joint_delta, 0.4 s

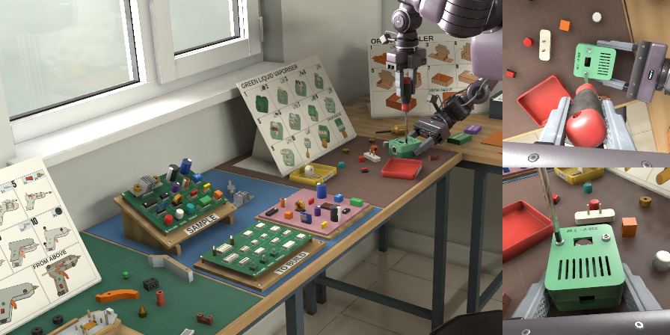R joints 61 45 -121 84 13 26 -125, 454 -67 757, 20 87 -45, 97 -22 0, 66. L joints 107 5 -112 93 -68 16 -13, 442 -33 948, 0 0 -100, -18 -98 1, 33. Torso joints 743. Base. Camera -827 1508 1478, 75 -56 -36, -62 -78 -6

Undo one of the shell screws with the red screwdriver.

R500503501504501496502490 L478515522501476481971490 T499 B500500500
